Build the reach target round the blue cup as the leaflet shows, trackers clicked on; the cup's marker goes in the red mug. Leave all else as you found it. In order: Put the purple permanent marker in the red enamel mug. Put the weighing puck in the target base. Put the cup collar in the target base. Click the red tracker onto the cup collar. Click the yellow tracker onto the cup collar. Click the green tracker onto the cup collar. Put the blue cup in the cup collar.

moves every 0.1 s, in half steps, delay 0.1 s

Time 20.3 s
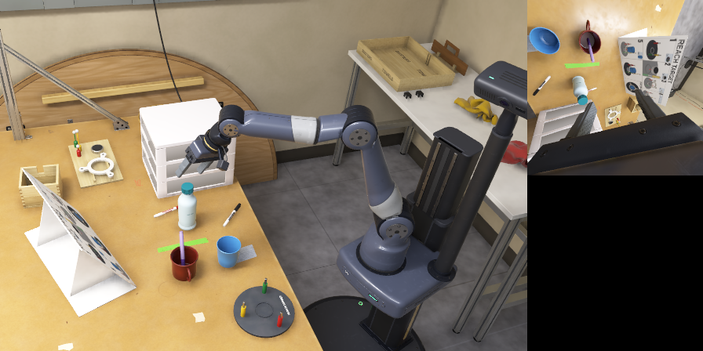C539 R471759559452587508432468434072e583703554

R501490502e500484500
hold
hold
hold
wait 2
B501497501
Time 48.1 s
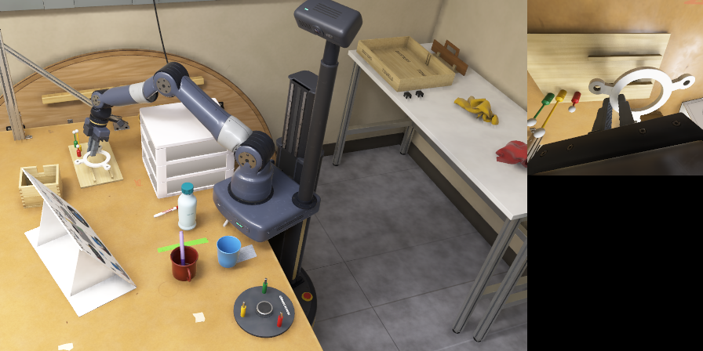C539 R367833666477595480566500425014e448732649

R528446408
R536454408
R543460408
R551464407
R556466410
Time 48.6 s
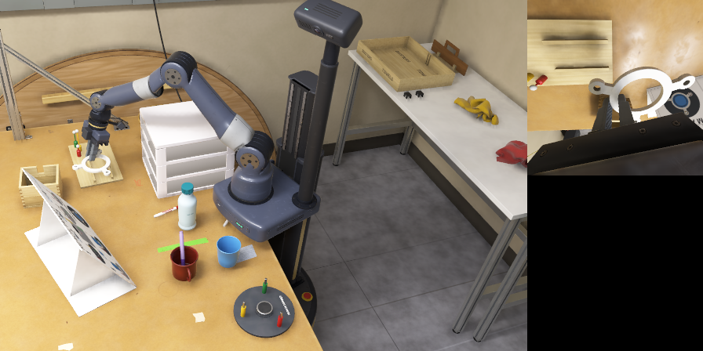C539 R376821640477595480566500425014e458715634

R559470414
R561474414
R567478414500502500500
R569480418
R572480418
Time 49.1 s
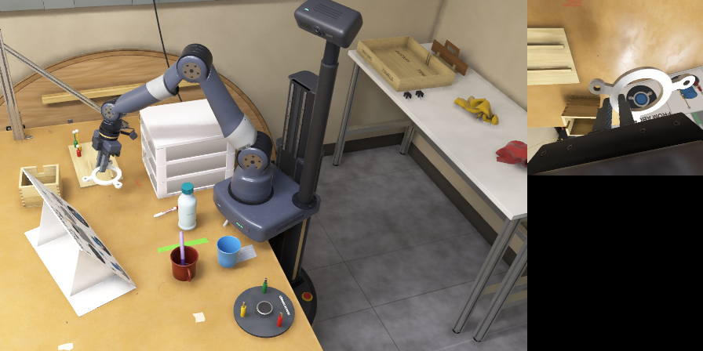C539 R392814617476595481565501424014e473702623

R574482419497500500500
R575486421
R576488422499502498500
R580490424
R580492427
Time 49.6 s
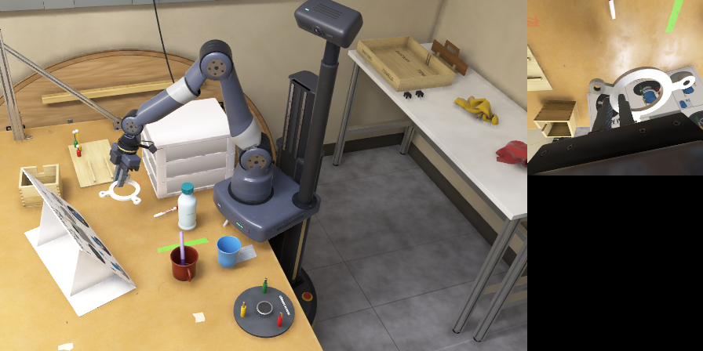C539 R413810595476595481564501423014e489695615

R583494427
R583496427
R584498429499502498500
R584498432
R586500435
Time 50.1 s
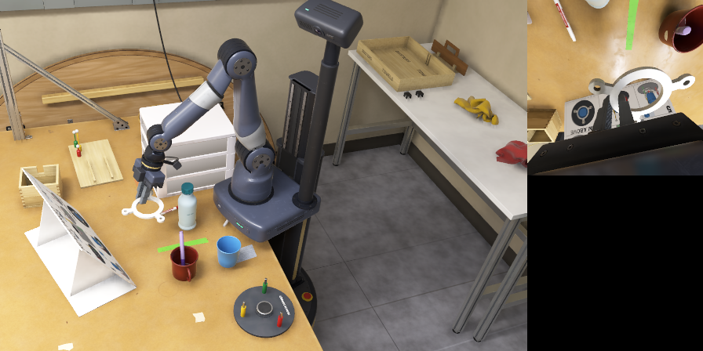C539 R435809575476595482563501423014e503691612

R586502435497500500500
R589506435
R592506435499500498500
R592508438
R590510439499502498500
